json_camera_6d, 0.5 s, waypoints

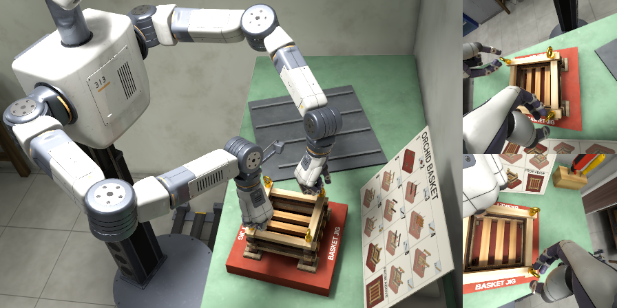R 55 158 1250, -21 40 89, 54 81 -24, 18, tips 15 30 125, 23 63 125, 6 63 125, -10 40 66, -22 39 60. L 243 81 1294, 57 52 64, 77 -60 -21, 18, tips 15 -30 125, 24 -63 125, 6 -63 125, -10 -40 66, -22 -40 59. Base. Camera 1198, -12 -70 -70
{"right": {"position": [0.055, 0.158, 1.250], "rotation": [0.815, -0.433, 0.386, 0.541, 0.807, -0.238], "gripper": 0.018, "thumb": [0.015, 0.030, 0.125], "index": [0.023, 0.063, 0.125], "middle": [0.006, 0.063, 0.125], "ring": [-0.010, 0.040, 0.066], "little": [-0.022, 0.039, 0.060]}, "left": {"position": [0.243, 0.081, 1.294], "rotation": [-0.275, -0.608, 0.745, 0.772, -0.601, -0.205], "gripper": 0.018, "thumb": [0.015, -0.030, 0.125], "index": [0.024, -0.063, 0.125], "middle": [0.006, -0.063, 0.125], "ring": [-0.010, -0.040, 0.066], "little": [-0.022, -0.040, 0.059]}, "base": [0.000, 0.000, 0.000]}

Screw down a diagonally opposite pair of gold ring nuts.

{"right": {"position": [0.057, 0.175, 1.268], "rotation": [0.679, -0.534, 0.504, 0.683, 0.711, -0.167], "gripper": 0.018, "thumb": [0.015, 0.031, 0.124], "index": [0.023, 0.063, 0.125], "middle": [0.006, 0.063, 0.125], "ring": [-0.010, 0.040, 0.066], "little": [-0.021, 0.039, 0.060]}, "left": {"position": [0.246, 0.099, 1.313], "rotation": [-0.462, -0.531, 0.711, 0.701, -0.709, -0.074], "gripper": 0.017, "thumb": [0.015, -0.030, 0.125], "index": [0.024, -0.063, 0.125], "middle": [0.006, -0.063, 0.124], "ring": [-0.010, -0.040, 0.065], "little": [-0.021, -0.040, 0.058]}, "base": [0.000, 0.000, 0.000]}
